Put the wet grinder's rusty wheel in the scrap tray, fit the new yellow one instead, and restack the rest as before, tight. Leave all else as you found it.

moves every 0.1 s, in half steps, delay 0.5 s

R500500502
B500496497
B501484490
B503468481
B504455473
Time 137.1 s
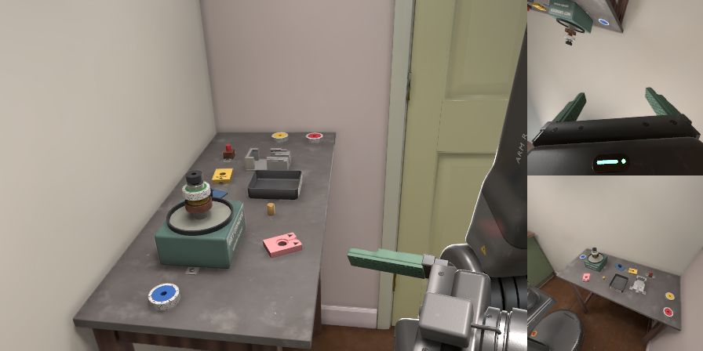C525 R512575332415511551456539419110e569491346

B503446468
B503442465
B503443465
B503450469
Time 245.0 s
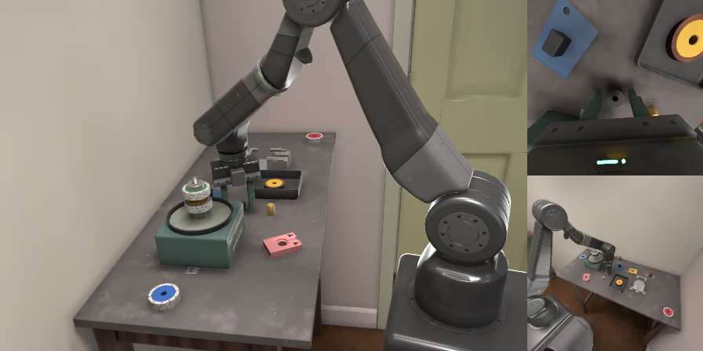C525 R477634481501600500597499523049e524510435

hold
hold
R502490498500498500500
R500472498500496500500
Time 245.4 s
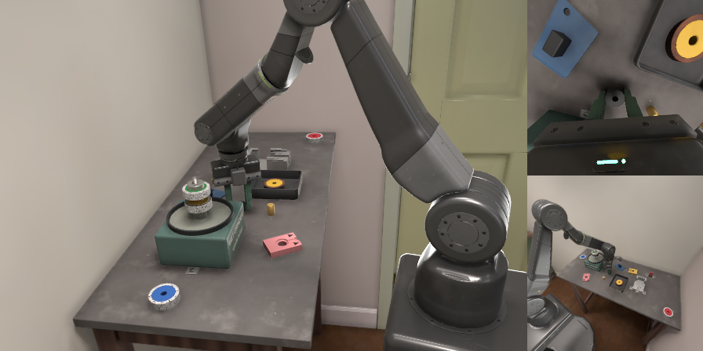C525 R477634482500600500597500523032e524510435

R500450494500488500500
R498430490500476500500
R493422482500466500500
R489420475500464500500
R484424467500464500500
R484426463500464500500
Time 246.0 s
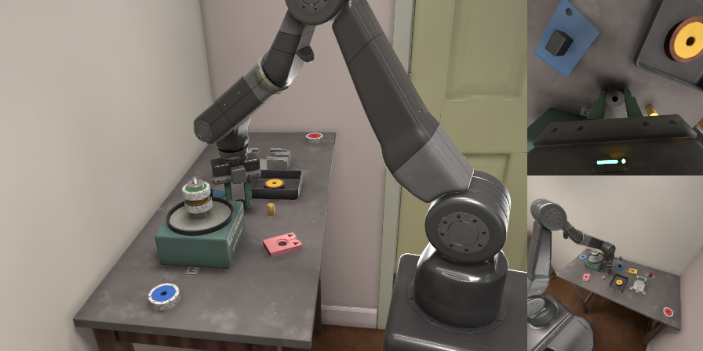C525 R477632481500600500597500524032e525509435

R480430457500462500500
R478434453500464500500
R475438449500464500500
R475440445500464500500
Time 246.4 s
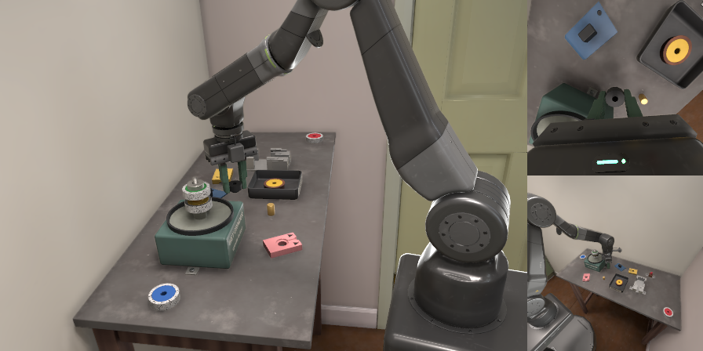C525 R476616478500600500590500544032e532503429

R473444443500464500500
R473450439500464500500
R471460437498464500500
R471472437498466500500
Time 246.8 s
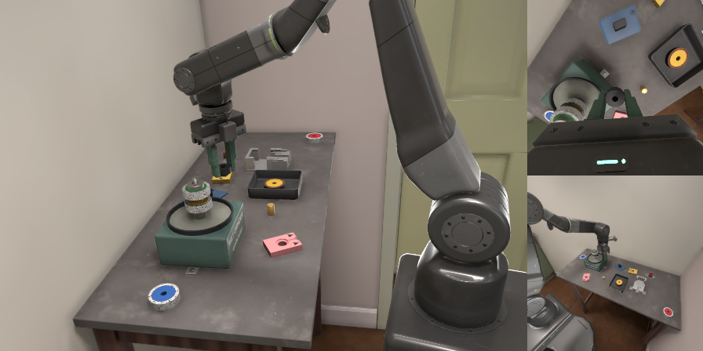C525 R471601469500600500574500567032e538499422

R475492449500474500500
R486512467500486500500
R495520486
R500512496
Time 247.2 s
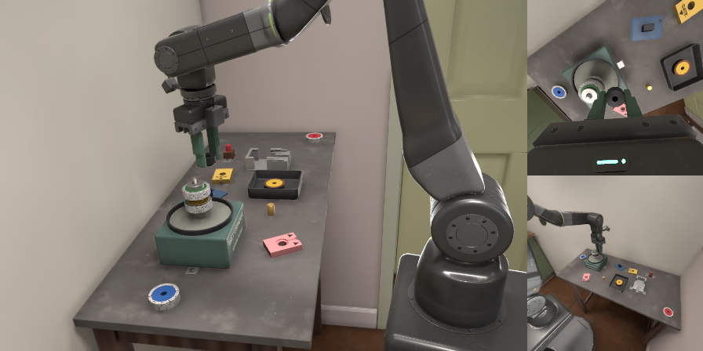C525 R465590458500600501554500584032e541497416

hold
hold
hold
hold
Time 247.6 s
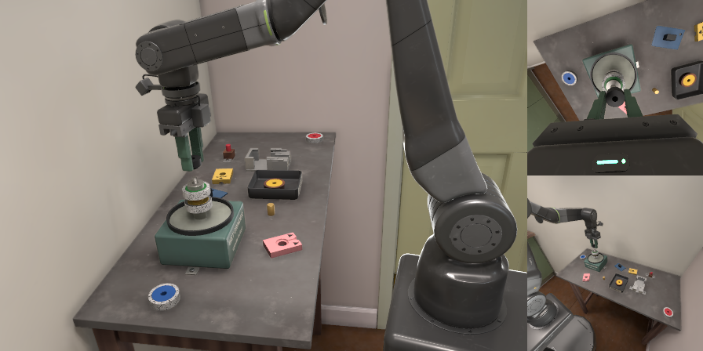C525 R460587448500600500538500593032e540497412

hold
R504498502
hold
R504498500
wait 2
R502506500
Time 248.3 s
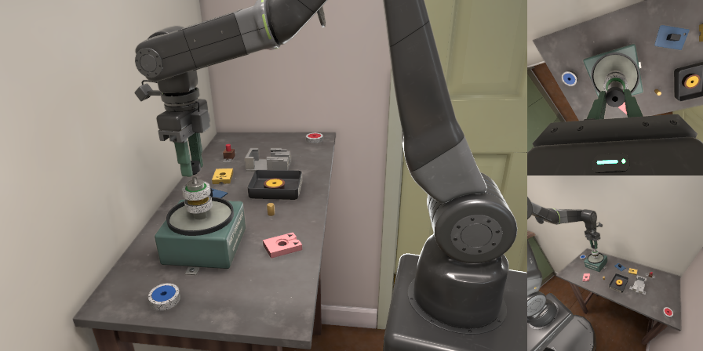C525 R460589447500600500537500593032e539498412

R502512500
R502514500
R502512500
R502512500
R502510500
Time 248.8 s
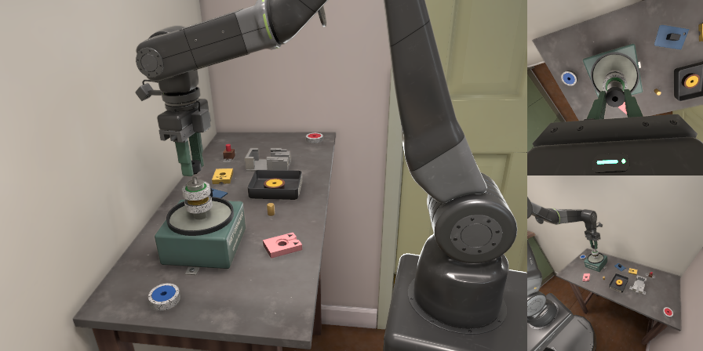C525 R460589447500600500537500593032e539497412

hold
R502500500
hold
hold
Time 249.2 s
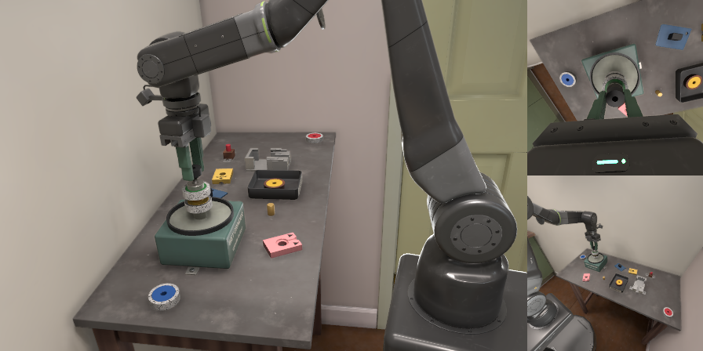C525 R460592447500600500537500593032e538498413

R502500500500544500500
R502500500500586500500
R502500500500604500500
R502500500500606500500
R502500500502608500500
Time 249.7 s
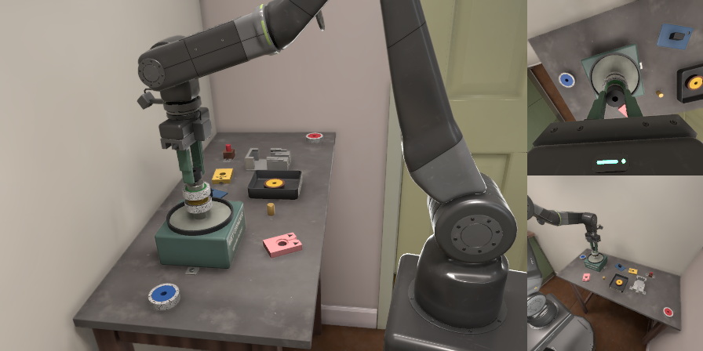C525 R460593447500600500537500593032e538498413

R502500500502608500500
R502500500500606500500
R502500500500606500500
R502500500502606500500
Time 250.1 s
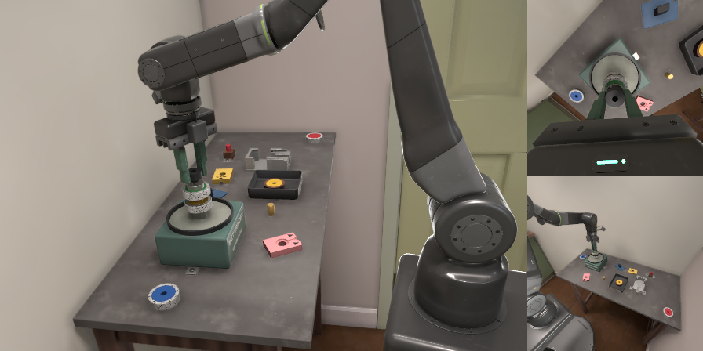C525 R460593447500600500577500564032e538498413

R502500500502606500500
R502500500500608500500
R502500500500608500500
R502500500500606500500
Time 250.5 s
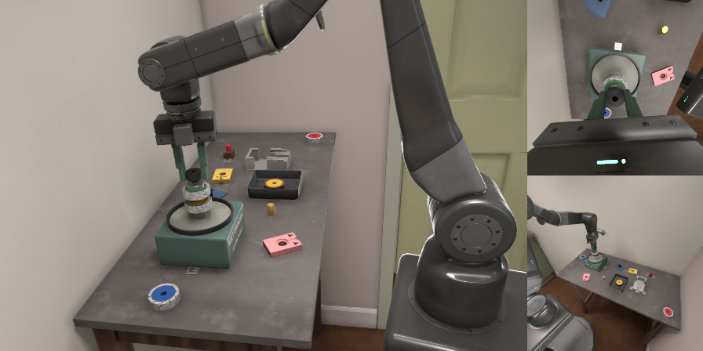C525 R460593447500600500600500491032e538498413

R504500500500600500500
R504500500500564500500
hold
hold
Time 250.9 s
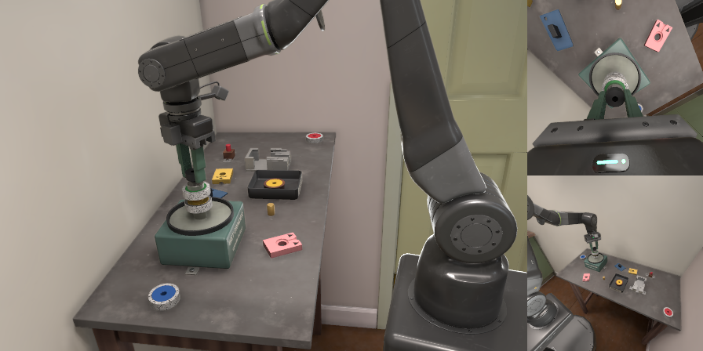C525 R460593447500600500564500423032e538498413

hold
R502500500500500498510
R502500500500500498509
R502500500500500500500
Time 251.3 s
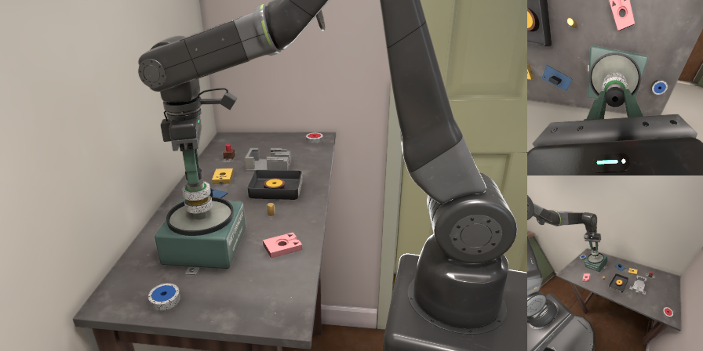C525 R460594447500600500504500400032e538498413

hold
hold
hold
R502498500500476500500
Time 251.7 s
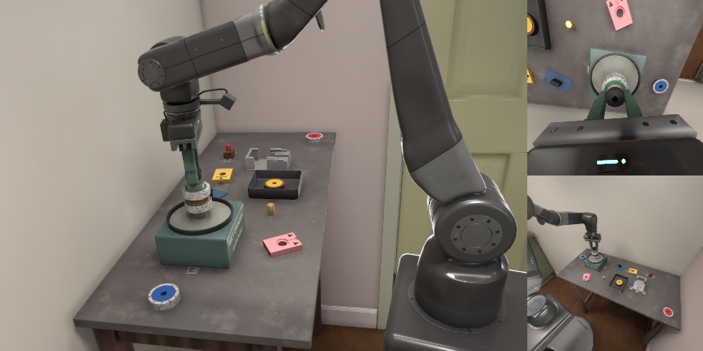C525 R460594447500600500502500400032e537498413

R504498498500432500500
R504498498500400500500
R502498500500388500500
R502498500500388500500
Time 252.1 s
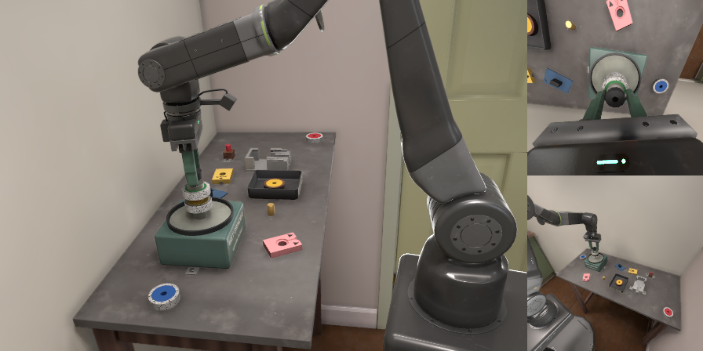C525 R460594447500600500502500400041e537498413

R502498500500388500500
R502498500500388500500
R502498500500388500500
R502500500500388500500
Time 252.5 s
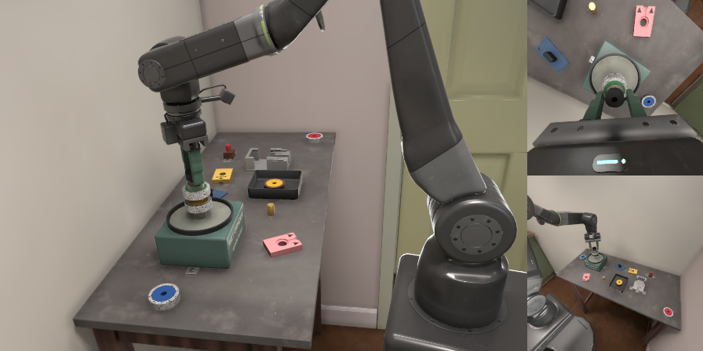C525 R460594447500600500552500415041e538498413

R502498500500388500500
R502498500500388500500
R502498500500388500500
R502498498500388500500
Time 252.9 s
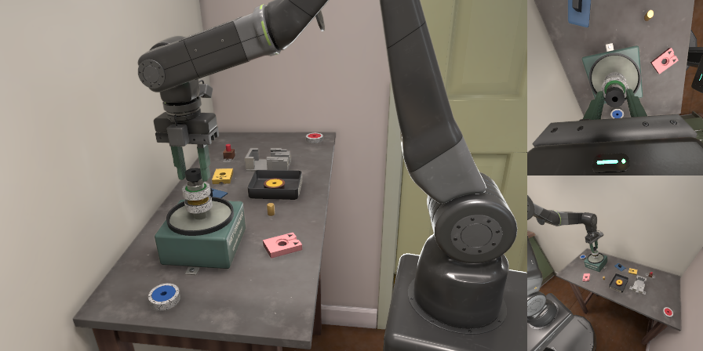C525 R460594447500600500598500480041e537498413

R502498498500388500500
R502498500500388500500
R504498500500388500500
R504498500500388500500
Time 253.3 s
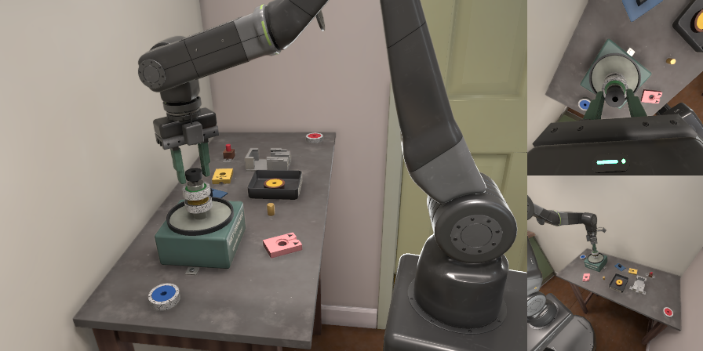C525 R460594447500600500581500558041e538498413

R502498500500386500500
R502498500500386500500
R502500500500388500500
R502500500500388500500
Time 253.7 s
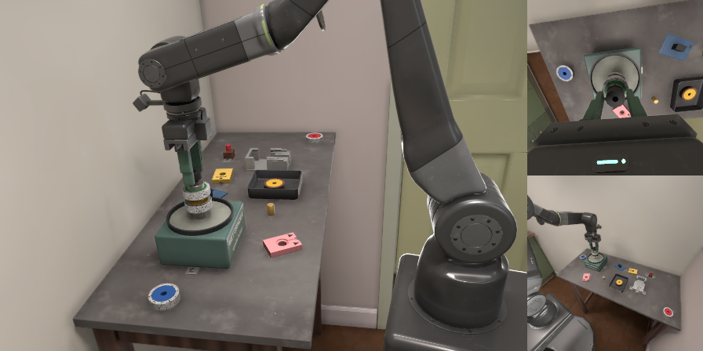C525 R460593447500600500513500599041e538498413

R502498500500388500500
R502498498500388500500
R502498498500388500500
R502498500500388500500
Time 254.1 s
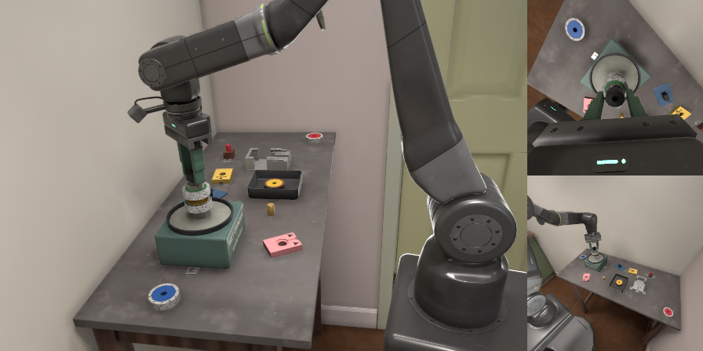C525 R460593447500600500435500576041e538498413

R502498500500388500500
R502500500500388500500
R502500500500388502500
R504498500500412502500
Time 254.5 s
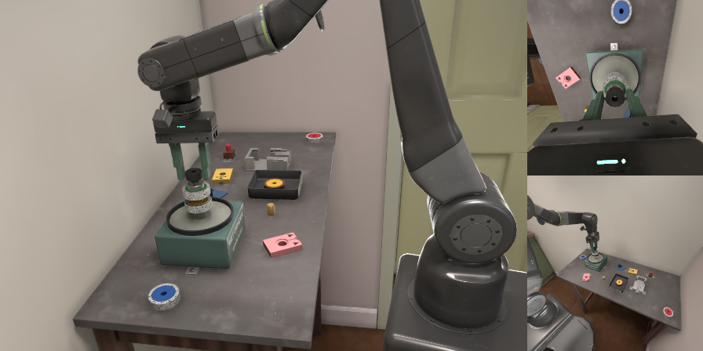C525 R460593447500600499400500505041e537498413

R504498500500456500500
hold
hold
hold
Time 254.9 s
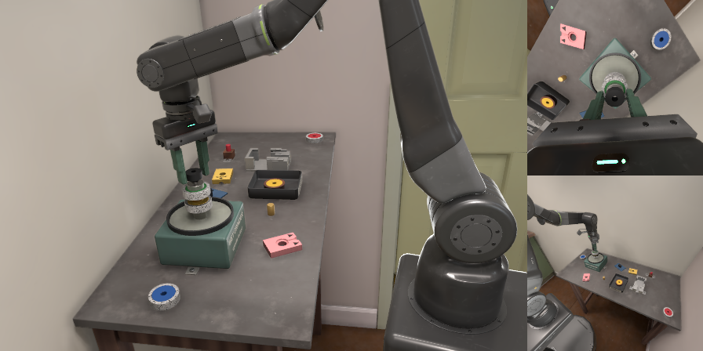C525 R460593447501600500428500430041e537498413

R502498500500500500481
hold
hold
hold
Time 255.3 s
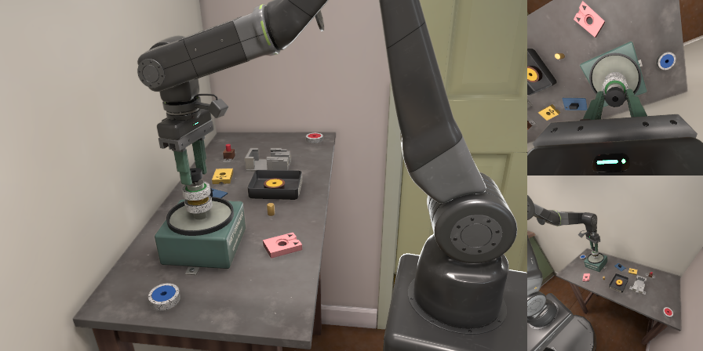C525 R460593447501600500452500412041e537498413

hold
hold
R502498500500524502490
R502498500500568500500
R502498500500600500500
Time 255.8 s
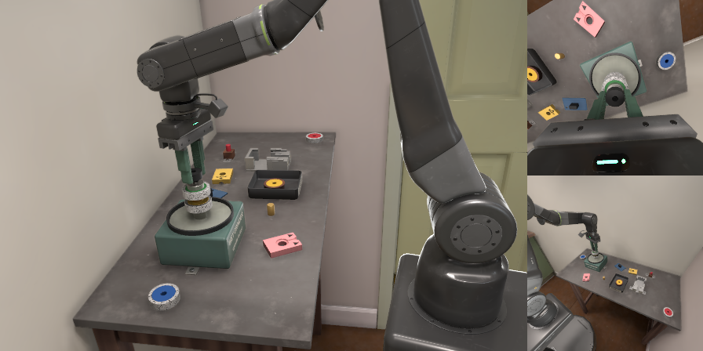C525 R460593447501600500452500412032e537498413

R502498498502612502500
R502498498502612500500
R502498498500612500500
R502498500502612500500
R502498500502612500500
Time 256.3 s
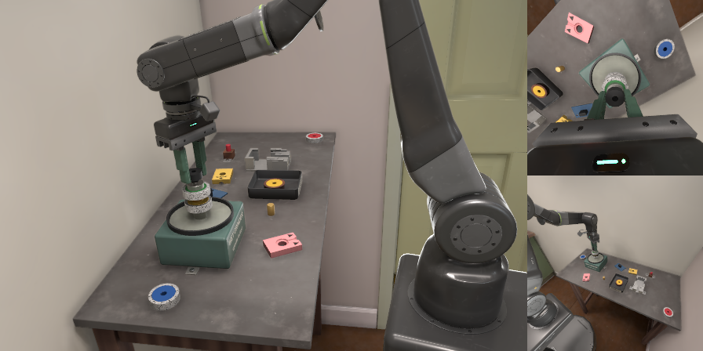C525 R460593447501600500427500432032e537498413

R502498500502614500500
R502498498502614500500
R502498498502612500500
R502498500502612500500
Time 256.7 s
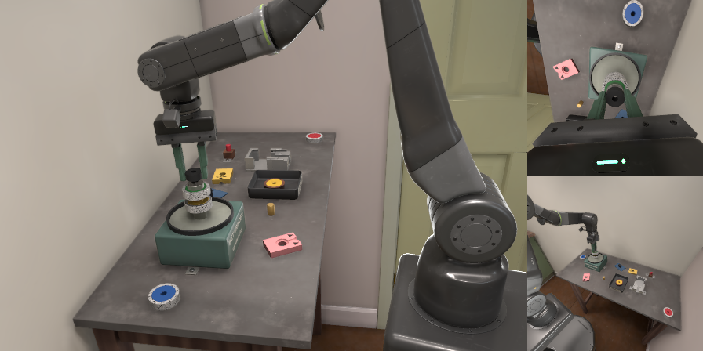C525 R460593447500600499400500497032e537498413

R502498500500612500500
R502498500500612500500
R502498500500612498500
R502498500500612498500
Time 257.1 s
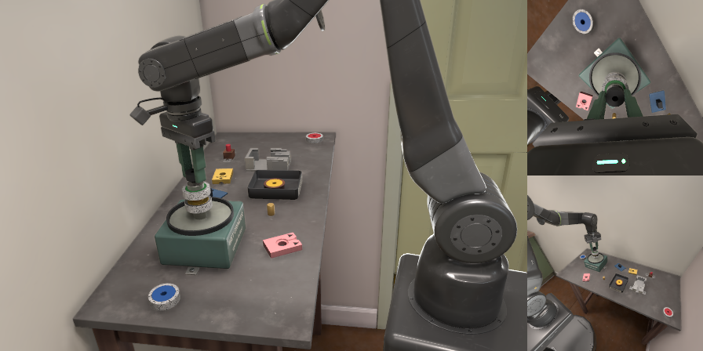C525 R460594447500600500438500578032e538498413

R502498500500612498500
R502498500500614498500
R502498500500614498500
R502498500500612498500
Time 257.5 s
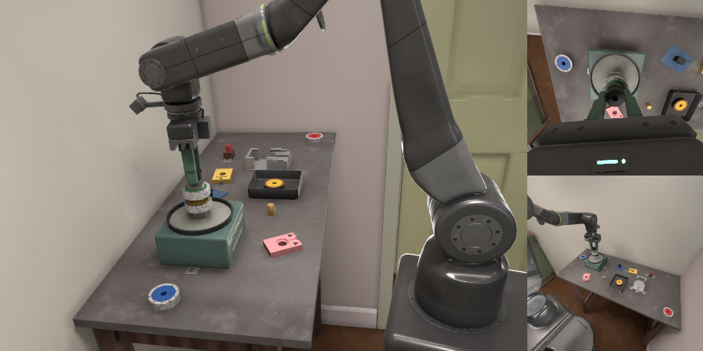C525 R460594447500600500514500599032e538498413

R502498500500612500500
R502498500500612500500
R502498500500612500500
R502498500500612500500
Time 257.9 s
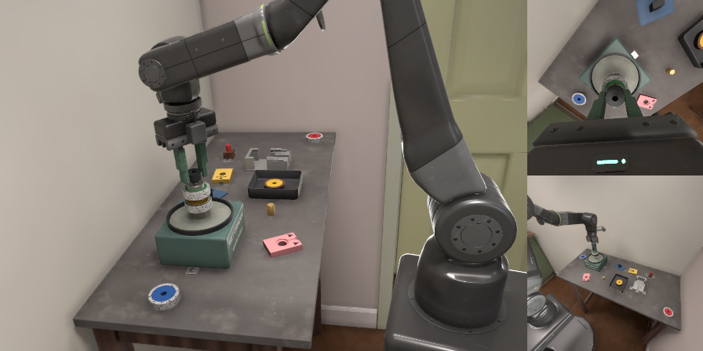C525 R460594447500600500583500556032e538498413

R502498500500612500500
R502498500500612500500
R502498500500614500500
R502498500500614500500
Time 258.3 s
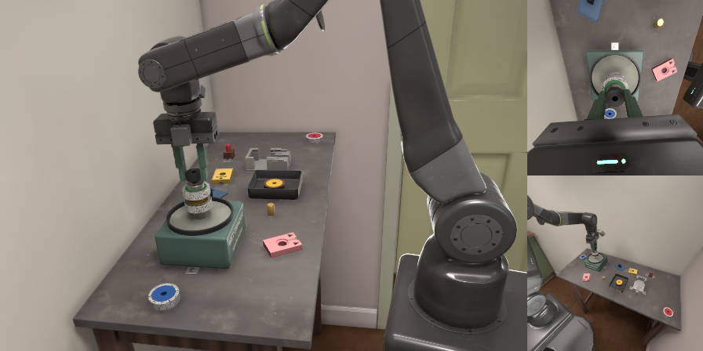C525 R460594447500600500599500488032e538498413

R502498500500588500500
R504498500500544500500
hold
hold
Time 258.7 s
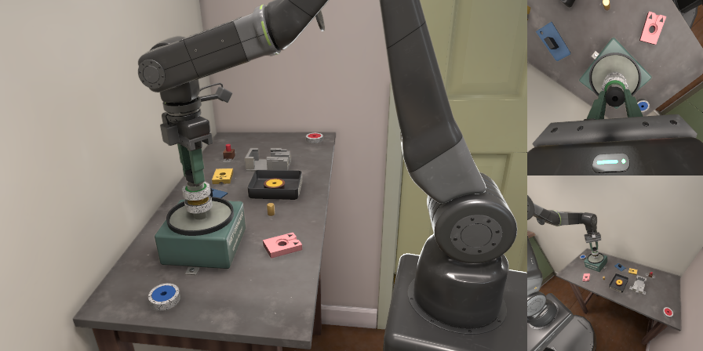C525 R460594447500600500550500414032e537498413

R502498500500500500510
hold
hold
hold
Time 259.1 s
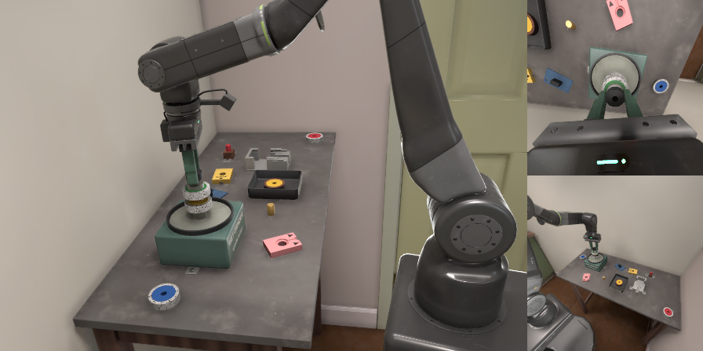C525 R460594447500600500502500400032e537498413

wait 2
R504500500500492500500
R504500498500454500500
R502498498500412500500
R502498500500392500500
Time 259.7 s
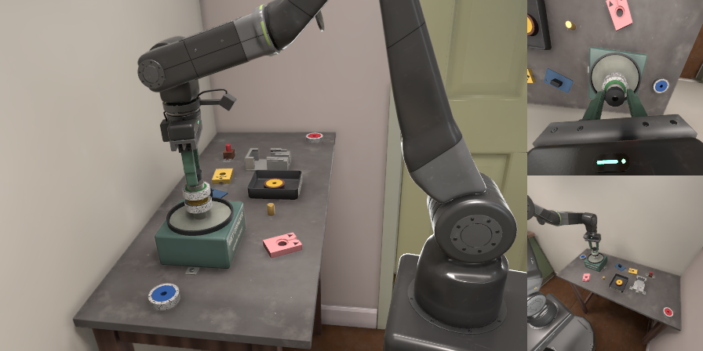C525 R460594447500600500502500400042e537498413

R502498500500388500500
R502498500500388500500
R502498500498388500500
R502498500498388500500
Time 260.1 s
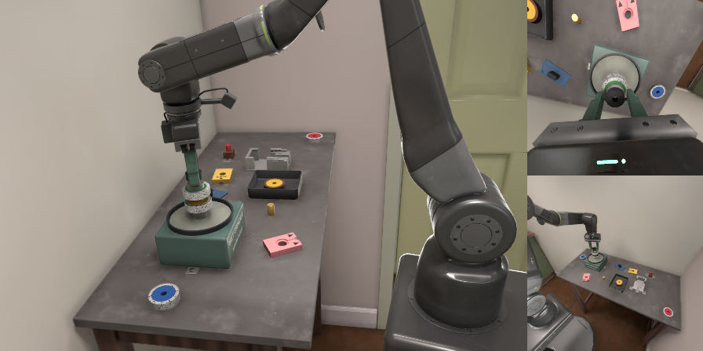C525 R460594447500600500515500401042e537498413

R502500500500388500500
R502498498500388500500
R504498498500388500500
R502498500500388500500
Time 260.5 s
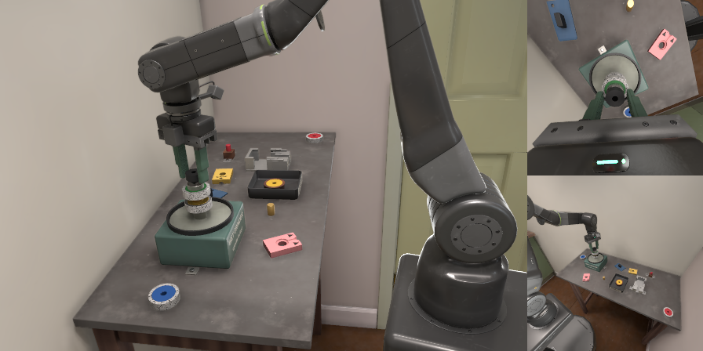C525 R460594447500600500587500451042e537498413

R502500500500388500500
R502500500500388500500
R504498500500388500500
R502498500500388500500
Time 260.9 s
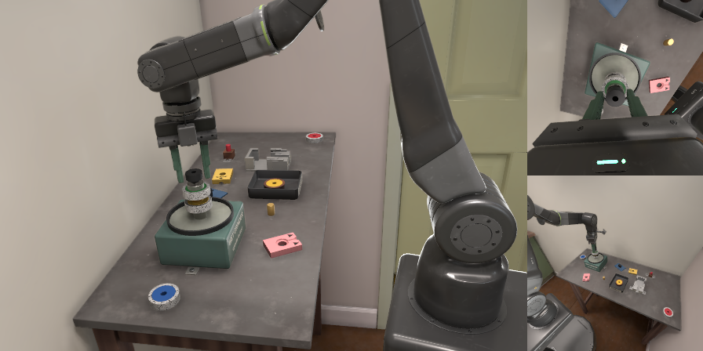C525 R460594447500600500595500531042e537498413

R502498500500388500500
R502498500500388500500
R502498500500388500500
R502498500500388500500
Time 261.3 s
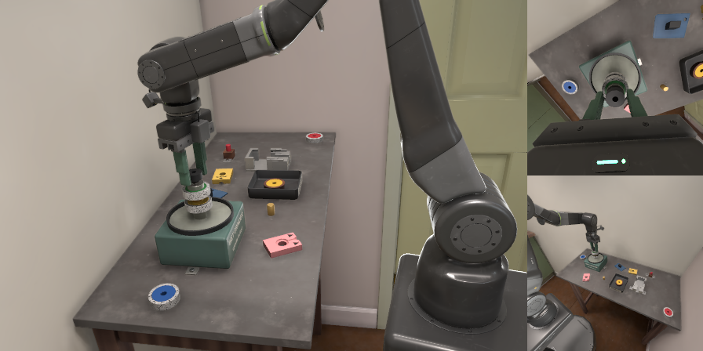C525 R460594447500600500542500591042e537498413

R502498500500386500500
R502498498500386500500
R502500498500388500500
R502500500500388500500
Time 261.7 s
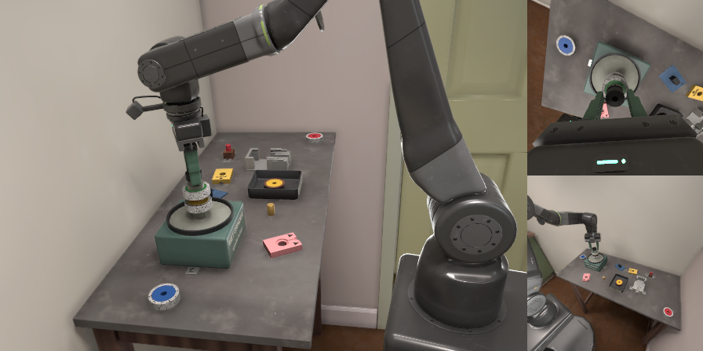C525 R460594447500600500472500596042e537498413

R504498500500388500500
R504498500500388500500
R502498500500388500500
R502498500498388500500
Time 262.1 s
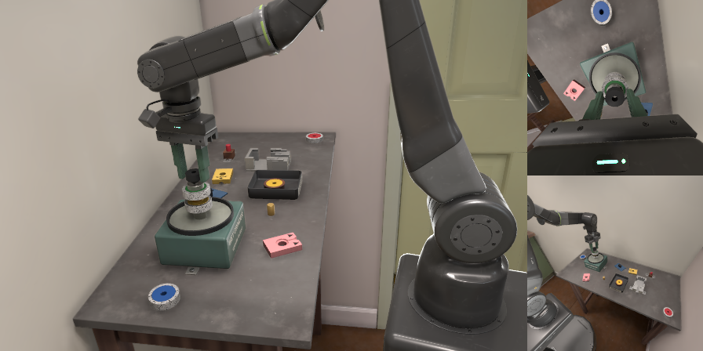C525 R460594447500600500406500535042e537498413

R502498500498396500500
R502500500500434500500
R502500498500474500500
hold
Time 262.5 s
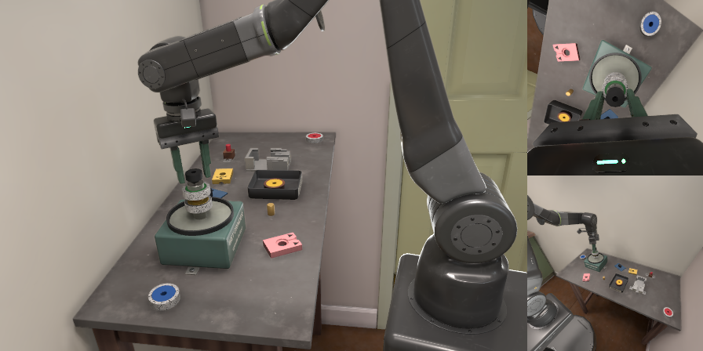C525 R460594447500600500411500455042e537498413

R502498500
R502498500500502502480
hold
R504498500500500500500
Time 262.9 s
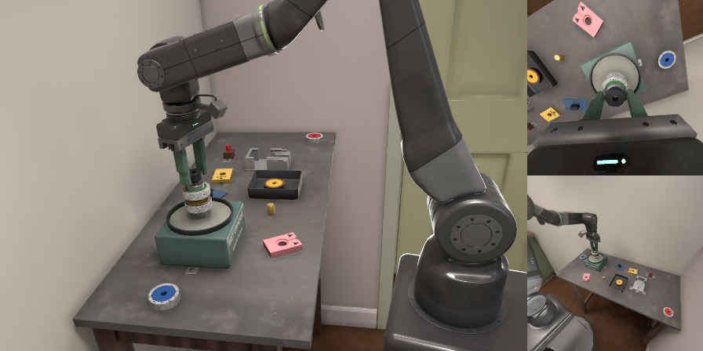C525 R460594447501600500452500412042e537498413

R502498500
hold
hold
R502498500500508500490
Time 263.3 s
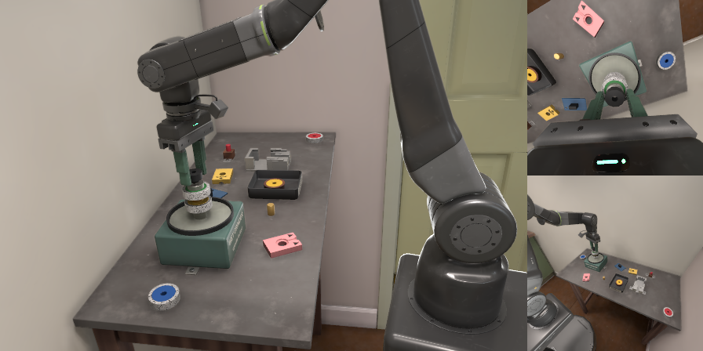C525 R460594447500600500452500412042e537498413

R502498500500546500490
R502498500502586500500
R502498500502608500500
R502498500502612500500
R502498500502612500500
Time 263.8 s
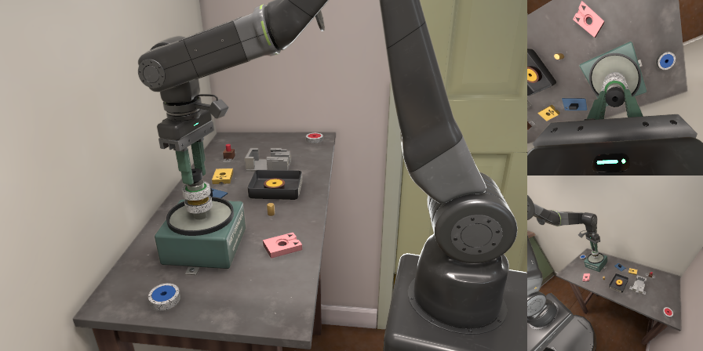C525 R460594447500600500452500412032e537498413

R502498500502612500500
R502498500502612498500
R502498500502612498500
R502498500502614498500
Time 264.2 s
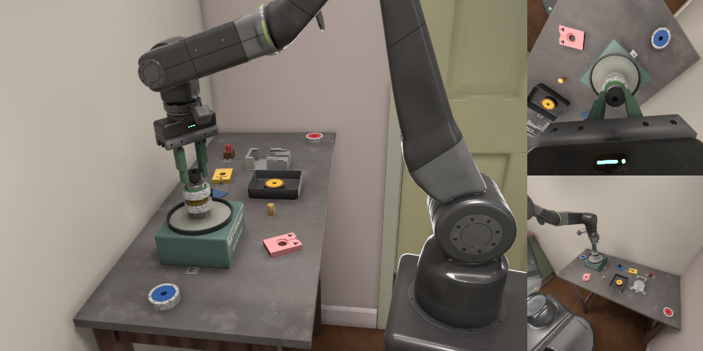C525 R460594447500600500414500448032e537498413

R502498500500614498500
R502498500500612498500
R502498500500612498500
R502498500500612498500
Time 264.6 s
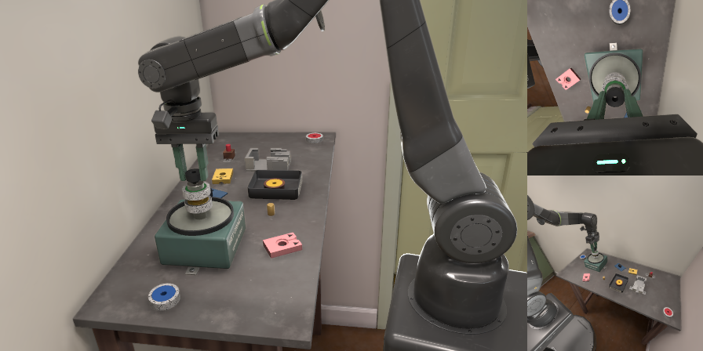C525 R460594447500600500404500527032e537498413

R504498500500612498500
R504498500500612498500
R504498500500612498500
R502498498500614500500
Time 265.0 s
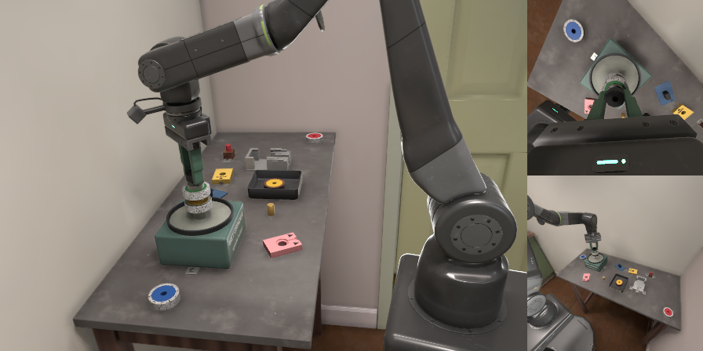C525 R460594447500600500455500589032e537498413

R502498498500614500500
R502498498500612500500
R502498498500612500500
R502498498500612500500
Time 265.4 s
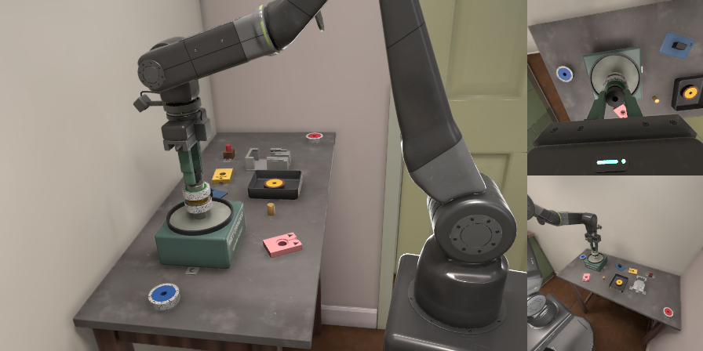C525 R460594447500600500534500594032e537498413

R502498498500612500500
R502498498500612500500
R502498498500612500500
R502498498500612500500
